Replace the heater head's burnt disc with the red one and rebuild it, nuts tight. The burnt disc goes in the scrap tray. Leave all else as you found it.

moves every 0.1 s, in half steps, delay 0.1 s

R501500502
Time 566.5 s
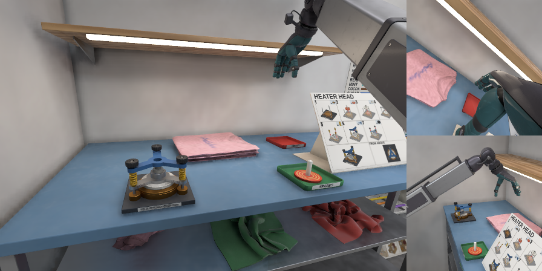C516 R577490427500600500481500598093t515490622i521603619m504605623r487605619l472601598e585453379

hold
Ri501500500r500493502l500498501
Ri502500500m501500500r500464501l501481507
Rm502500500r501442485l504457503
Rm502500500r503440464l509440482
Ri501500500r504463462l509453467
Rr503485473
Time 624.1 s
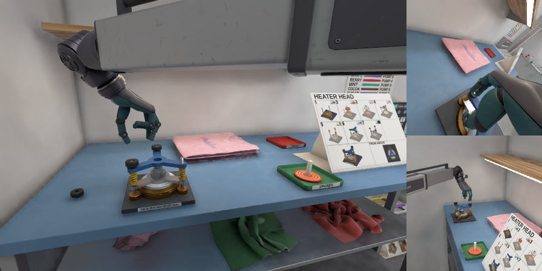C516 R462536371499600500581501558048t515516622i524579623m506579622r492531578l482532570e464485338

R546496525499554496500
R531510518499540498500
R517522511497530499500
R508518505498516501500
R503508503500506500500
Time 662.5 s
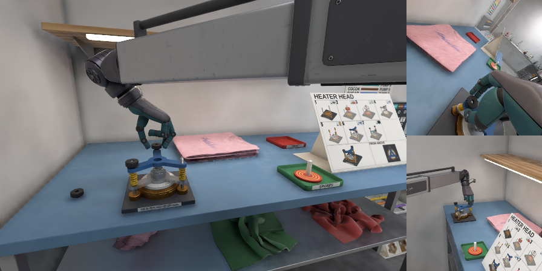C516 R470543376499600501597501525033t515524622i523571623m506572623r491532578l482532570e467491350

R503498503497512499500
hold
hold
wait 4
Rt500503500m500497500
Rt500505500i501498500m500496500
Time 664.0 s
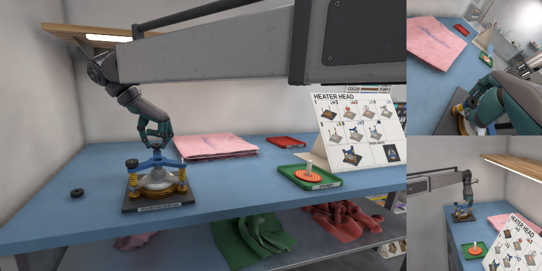C516 R470543376500600500599500515026t515526622i524568623m506566623r491532578l482532570e464491355

Ri500496500
Ri500493499
Ri500493499
Rt500503499i499498499m500498499
R501500502t501509498i499496499m500495499r500499497l501500499
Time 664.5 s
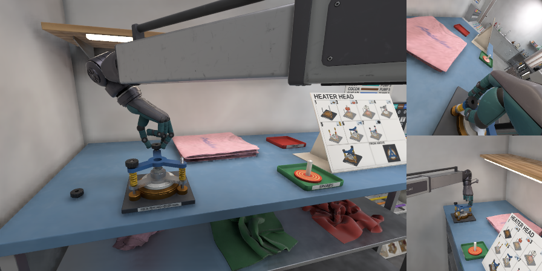C516 R470543376500600500599500514024t515525622i525563623m506567623r491532578l482532570e465491355

Rt501511497i499495499m500495498r500499496l502499496
R501500502500476500500t501511497i499493498m500495498r500499496
R501500502500432500500t501512497i499492498m500494498r500499496l502499496
R501500502501400502500r500499496l501499496
R500500500501388502500t502513496m500493498r500499496l501499496
R500500500503388501500t502515495i498491498r500499496l501499496
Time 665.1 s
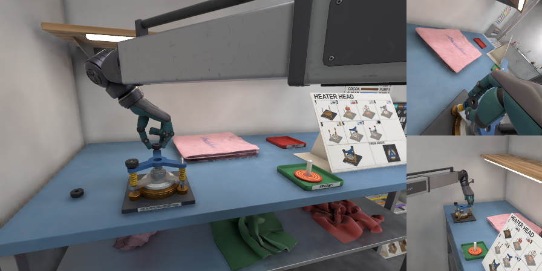C516 R470543376500600499584501555021t515528622i524563623m506565622r492530573l483531564e470491346

R501500502503388501500t502517494m499492497r500499496l501500497
R503500501501388502500i498490498r500499496
R503500501501388502500r500499496l500501498
R503500501501388502500r500500496
R503500501501388502500
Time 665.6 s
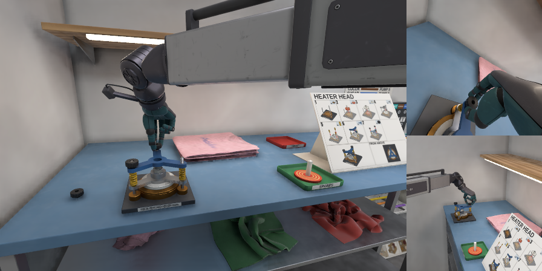C516 R470543376501600499495501600021t516528621i524563623m506564622r492529568l484530559e496491336

R504502500499390503500t500517495r500500496l500501499
R504502500499390503500
R505500502499388503500
R505500502499388503500
R503502503497388503500
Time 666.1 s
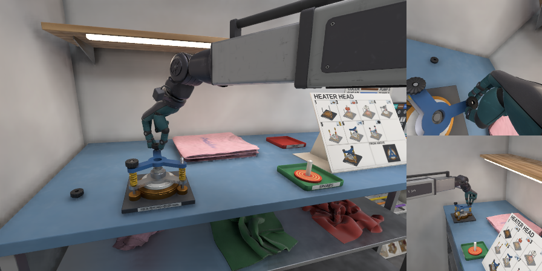C516 R470543375502600500411501546020t515528622i524563623m506564622r492529565l483531556e514490349

R503500503497388503500
R504500505496388501500
R502500506498388501500
R502500506498388501500
R502500506497388499500
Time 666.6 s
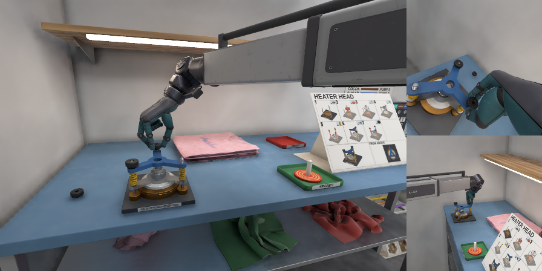C516 R470543375500600501415501447020t514528622i524562623m506564622r492528564l483531556e509491374

R502498506497388499500
R502496506500388500500
R500488504500418500500
R499476503499470498500
R497468499499512498500
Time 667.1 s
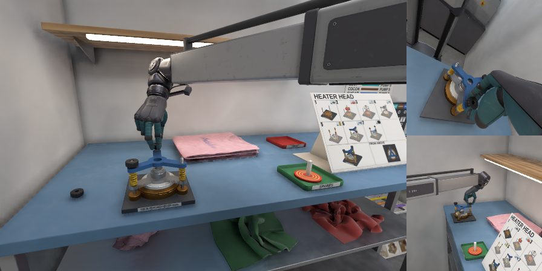C516 R471542376498600501495501400020t513528622i524562623m506565622r492528564l483531556e487490386

R491464493500534500500t503517494i499492498
R480472482500544500500
R469484471500550500500
R459494460498560501500
R448498449498572501500
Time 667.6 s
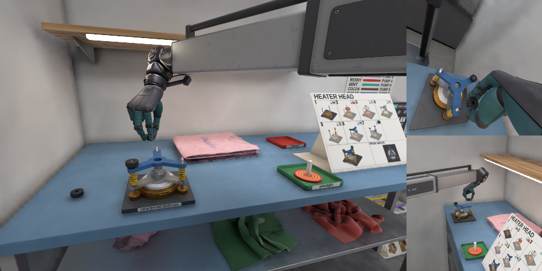C516 R466535372500600502467502406020t513528622i524561623m506565622r492528564l483531556e490484381

R441500441498580501500t505517495i498493498
R439500438499584503500
R437500437499586503500
R437500437499586503500
R438500438501586502500
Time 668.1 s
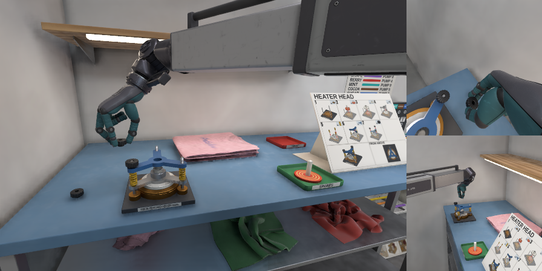C516 R450535356501600501412501453020t515528622i524562623m506564622r492528564l483531556e492484357

R438502438501586502500
R438516440501584504500
R442538443501578504500
R454562453501562504500
R472584472501540502500
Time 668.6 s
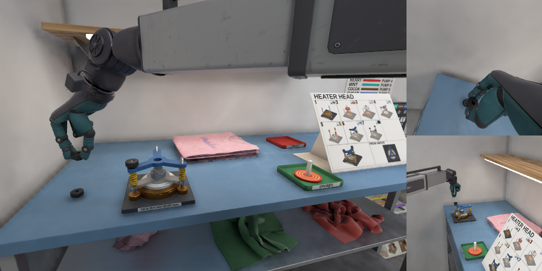C516 R433539340501600499404501528020t515528622i524562623m506564622r492528564l483531556e483487325

R487592488501520502500
R497588497
R500572500t502517494
R502554499
R503532501
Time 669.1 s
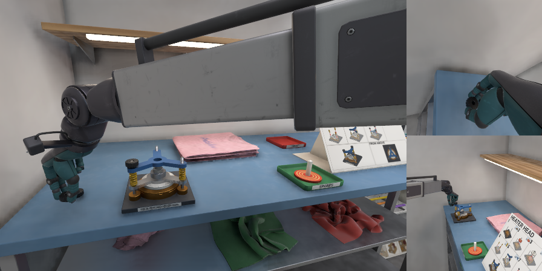C516 R429561336500600500411500546020t515528622i524562623m506564622r492528564l483531556e479506317

R501514502
hold
hold
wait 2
R503504503
R503508503
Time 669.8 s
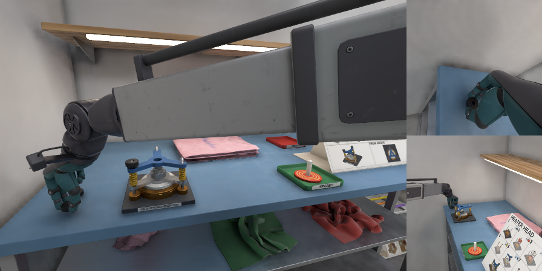C516 R429566336500600500411500546020t514528622i524562623m506564622r492528564l483531556e478510317

R501510502
R501510502
R501506502
hold
hold
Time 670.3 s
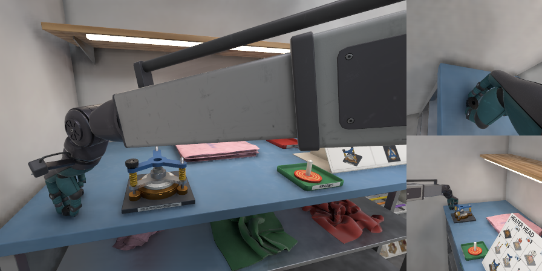C516 R429568336500600500411500546020t514528622i524562623m506564622r492528564l483531556e478512317

R501500502500498500500t501509498i500496499m500496499
Rt501500500i500499500m500499500r500500501
R503500503500498500500t500499500i500501500m500501500r500500499
Rr500500499
R501500502t500500499i500501500m500501499r500500499
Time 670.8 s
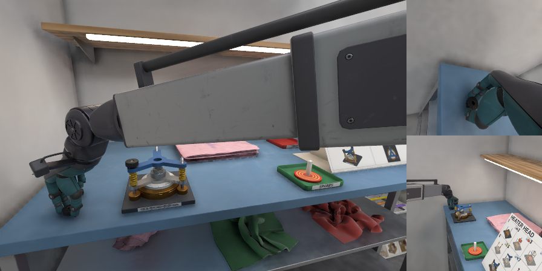C516 R429568336500600500410500544023t514525622i524563623m506565623r492528565l483531557e478512317

R501498502t500499500i500501500m500502500
R501486502t500496500i499506500m500505500r500500501
R501472502t501493500i500512500m500508500r500500503l499501504
R503452501500502500500t501490500i500514500m500511500r499502509l499500506
R505434502500506500500t501493500l500500510
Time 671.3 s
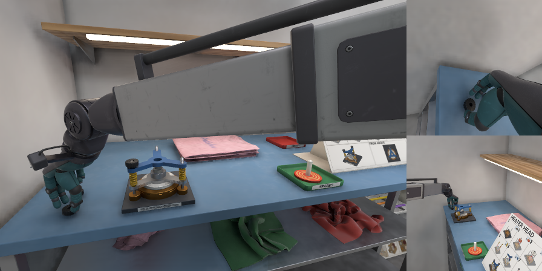C516 R429564336500600500410500545037t514520622i524572623m506572622r492529567l482532559e479510317

R511416506500518500500t500497501r499502508l500501507
R521412509500536500500r500501503l500501504
R530426512499558498500t500501500r500501503l500501502
R540448515499574498500l500500502
R543468518500582500500l500500504
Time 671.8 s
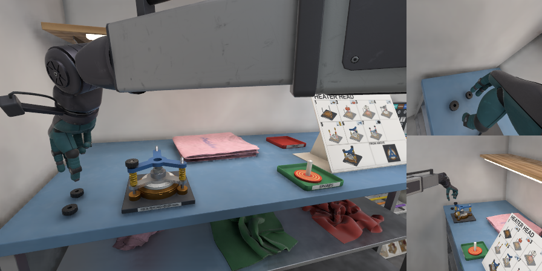C516 R434544337500600499430500572048t515516622i524578623m506579622r491531577l482532567e480493313

R546482519500586500500
R546486519502586499500l500500502
R543488518501584497500
R543488518499584498500
R546490519499584498500
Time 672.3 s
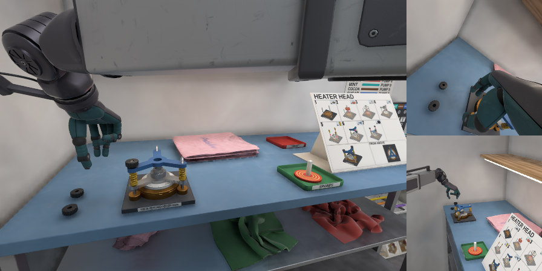C516 R446539342499600499501501600047t515516622i524578623m506579622r491532578l482532570e475488306

R546490519499584496500
R546488519499584496500
R543488518499582498500
R541490516499580498500
R536492514499568496500
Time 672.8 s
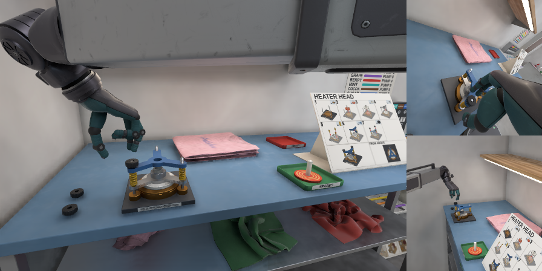C516 R458536346498600500571501571047t515516622i524578623m506579622r491532578l482532570e466485314

R528498513499554496500
R519512510499542498500
R511522506499530498500
R506518504497516499500
R501508504
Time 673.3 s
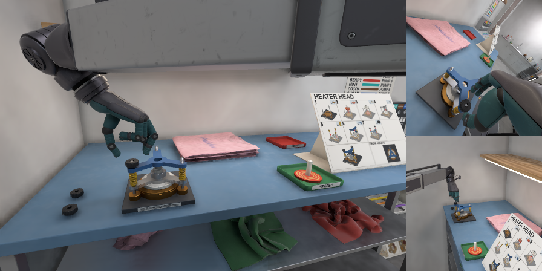C516 R463538348500600500593500536047t515516622i524578623m506579622r491532578l482532570e462486324

hold
R501500502500500500500
hold
hold
R503506501500502500500t500503500i500496500m500497501
R502512499500506500500t500504500i500495500m500496501
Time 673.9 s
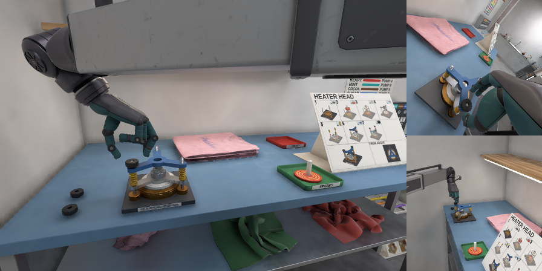C516 R463539348500600500594500535047t515516622i524578623m506579622r491532578l482532570e461487325

R499516498500508500500i500495500m500496500
R499518498500506500500t500503500i500493500m501494500
R502516499t500503500i500493500m501494500
R503510501498502501500t500504500i500493500m500495500
R501506504t500504500i500493500m500494500
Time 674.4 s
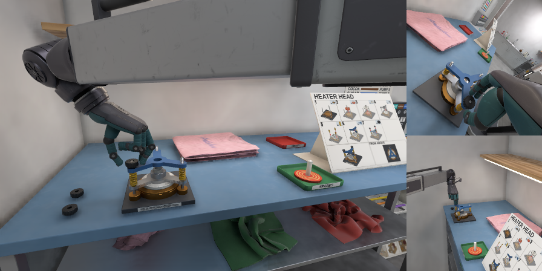C516 R463543347500600500595500530033t515522622i524568623m507570623r491532578l482532570e461491325

R501504504500500500500t500504500i500493499m500494500
Rt500505500i500498500m500494500
Rt500505500m500494500
Rt500501500m500494500
Rt500505498i499495499m500497498
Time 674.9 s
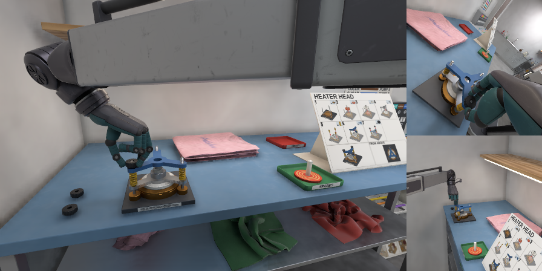C516 R463544347500600500595500530022t515527622i524565623m507563624r491532578l482532570e461492326

Rt501515495i498490498m499493496r500499496l501500498
Rt503524491i498486497m499488494l502499496
R501498502500496500500t503525490i498485496m499487494r500499496
R501498502500478500500t504525491i498485496m499487494r500499496l502499496
R501498502500458500500r500499496l501499496
R503498503501440502500t503524491r500499496l501499496
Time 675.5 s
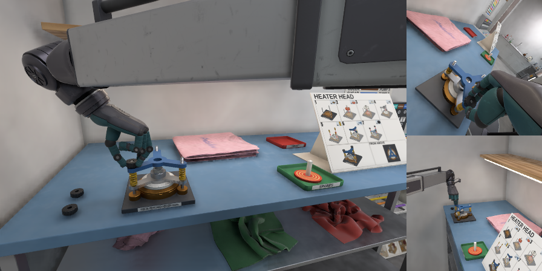C516 R463544347500600500591500540019t516529622i524564623m505561622r492530574l483531565e461492324

R501500504501426502500i498483495r500499496l501500496
R500500506500412500500t498524490m500490495r500499496l501500497
R498498507500400500500t494524491m501492497r500499496l501500497
R498498507501390502500t492523491m501493497r500499496l500500498
R496498506501392502500
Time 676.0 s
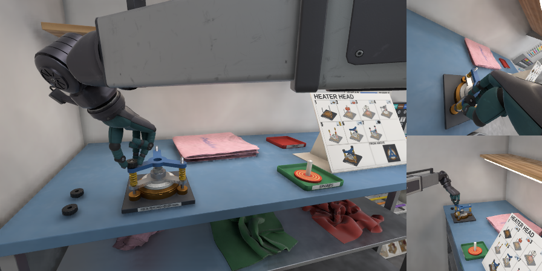C516 R463544347501600499537501593016t523530621i525565623m505558622r492529568l484530559e477492313

R497498503501430502500t492523490r500500496l500501499
Rm501488495
R501500504501496502500
Rt502523491i495485496m500487494r500501497
R503498501
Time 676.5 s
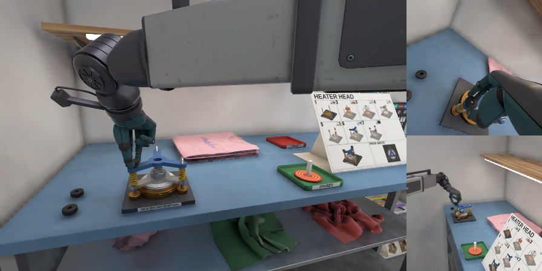C516 R462544348500600500495500600018t511529621i526562623m506562623r492528565l483531557e490491311

hold
Rt505524491
R503500501500476500500t503513496i499493498m500493497r500500499
R500500500500432500500t499500500i501500500m501500500r500500501l500500501
R500500500498402501500t499500500m500501500r500500501l500500501
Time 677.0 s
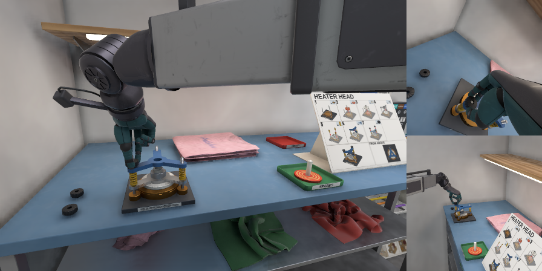C516 R462544348501600500482500598019t512529622i525564623m505562623r492529564l483531556e492491311

R500500500498392501500i499499500r500500499l501500500
R500500500499390503500r500500499l500500499
R503500501499390503500t504507499i498495499m501496499r499502512l499501513
R503500503499390503500t505514496i498492498m501492497r499501509l500501511
R503498501499388503500t505520494i498489498m500489496r499501502l501501505
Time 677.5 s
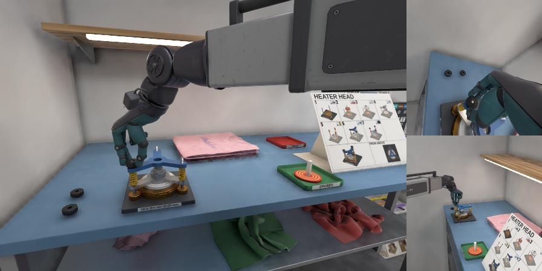C516 R462544347501600500407501537021t512529622i524565623m506564623r492530571l482531563e509491324

R503498501496388501500t503519494r500499496l501500496
R503498501496390501500l501500496
R503498501498390501500t502516495i498491498m501491497r500499496l501500496
R503498501498390501500t502513496i499493499m501493498r500499496l501500496
R503498503497390499500t502510497i499495499m501495498r500499496
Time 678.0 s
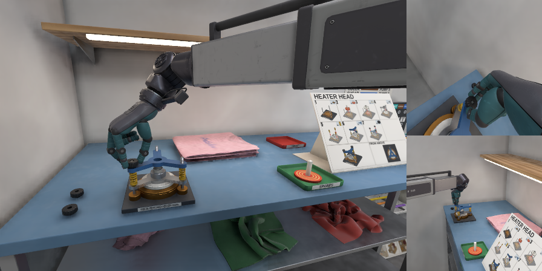C516 R462544347500600501420501439020t512529622i524564623m506563623r492529569l483531560e504491348

R503498503497390499500t501508498i499496499m500496498r500500496
R503498503499390498500t501507498i499497499m500497498r500501498l501500501
R503498503499390498500t501505499i499498500m500497499r500501500l500500503
R503498503499416496500r500501502l500500504
R501498504499460496500t501509497i499495499m500495498
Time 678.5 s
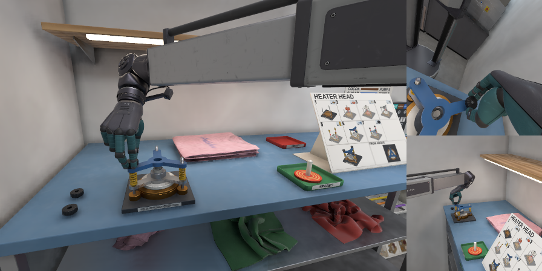C516 R462544347499600500509500400021t512528622i524564623m506564623r492529567l483531559e480491360

R503498503499490498500t501511497m500494498r500500497l501500500
Rl501500498
Rt502515496i499492499m500492497
Rt501507498i500496499m500496498r500500499
R503498501500504500500t501500500i500501500m500501500r500500502l500500502
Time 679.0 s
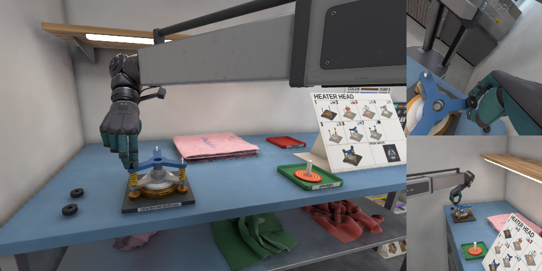C516 R463544347500600499519499402020t511529622i524564623m506564623r492529566l483531558e474492360

Rt501499500
Rm500501500
R501500504t501499500i500501500m500501500
Ri500502500m500501500
R501498502500526500500t501495500i500505500m500505500l500500501
R503496501502570499500t502496500i500506500m500507500r499500503l500501504
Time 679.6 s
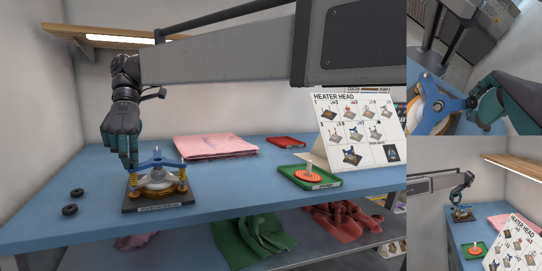C516 R463544348500600499517499402025t512526622i524566623m506566623r492529568l483531560e475492360

R503496501500600500500t502498500m500505499r499500505l499501505
R502496499499610503500t502500500m500501499r499500505l500501507
R502498499501612502500r500501503l500501506
R500498500501612502500i499500500r500501503
R501500502501614502500r500501502l500501504
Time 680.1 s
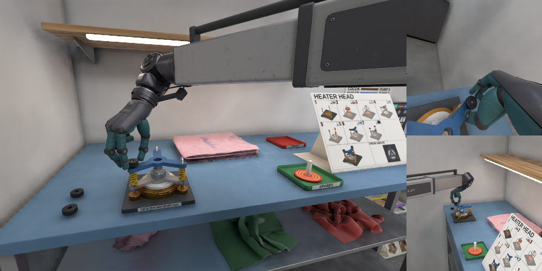C516 R462543347501600500438501422034t514523622i524572623m506572623r491530575l482532567e496491355

R503500501501612502500r500501502l500500502
R503498501501612502500
R500498500501612502500l500500501
R500500500503612501500
R501498502503608501500
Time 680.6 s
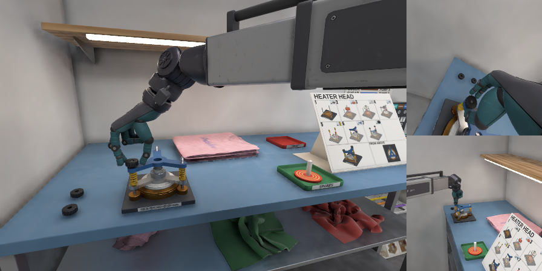C516 R462543347501600499401502515034t514523622i523572623m506572623r492531578l482532570e510491333

R499498503503608501500
R499498503503610501500
R499498503504612500500
R501498502504612499500
R501498504502612499500
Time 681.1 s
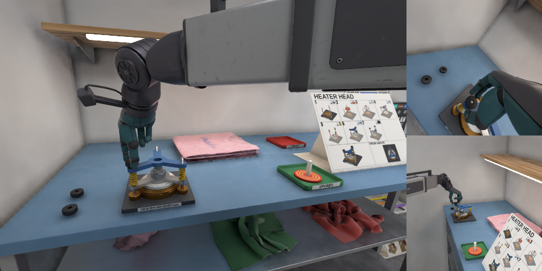C516 R462543347500600498461501592034t514523622i523572623m506572623r492531578l482532570e499491314

R500498504502612499500
R499500503501612497500
R501500502499612496500
R501500502499612496500
R501500504499612498500
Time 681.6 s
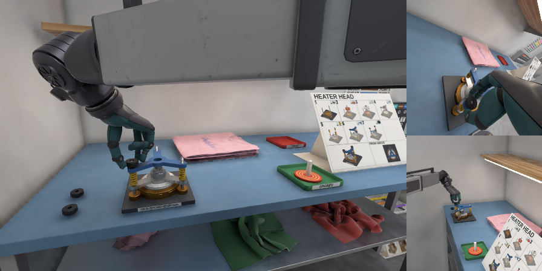C516 R462543348499600499560501580034t514523622i523572623m506572623r492531578l482532570e473491315

R501500504499590498500
R503500503499548496500
hold
hold
hold
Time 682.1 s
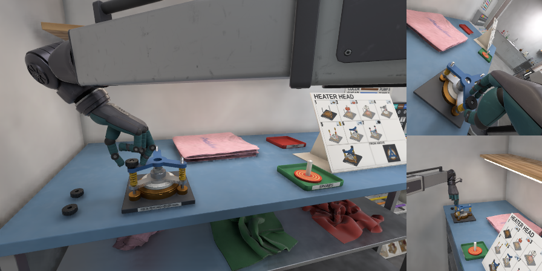C516 R462543348500600500595500530034t514523622i523572623m506572623r492531578l482532570e460491326

Rt501503500i500493499m500498500
Rt501505500i500492499m500496500
Rt500505500i500493500
Rt500505500m500496500
Rt500499500i500502500m500496500
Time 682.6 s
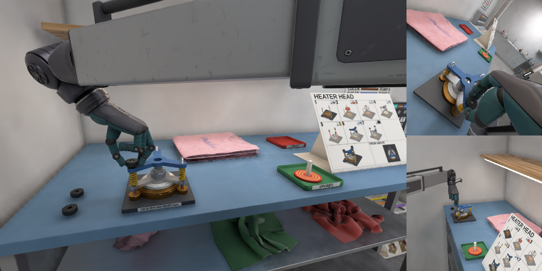C516 R462543348500600500595500530025t515527622i523565623m506568623r492531578l482532570e460491326

Rt500503499i500497499m501500500
Rt501510497i499493499m500498499r500500498l501500499
Rt501515496i499491498m500496498r500499496l502499496
R501500502500478500500t501511497i499494499m500497499r500499496
R501500502501436502500t501512497i499493499m500497499r500499496l502499496
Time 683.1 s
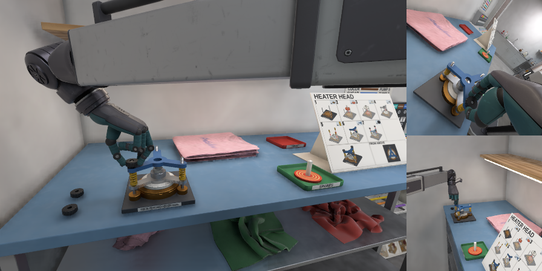C516 R462544348500600500595500532022t515528622i524564623m506565622r492531576l482531568e460491326

R501500502501402502500t502512496r500499496l502500496
R501500502500390500500t502514495i499491498m500495498r500499496l501499496
R501500502500388500500t502516495i499491498r500499496l501499496
R501500502501388502500t502517494i499490498m500494498r500499496l500499496
R503500501501388502500r500499496
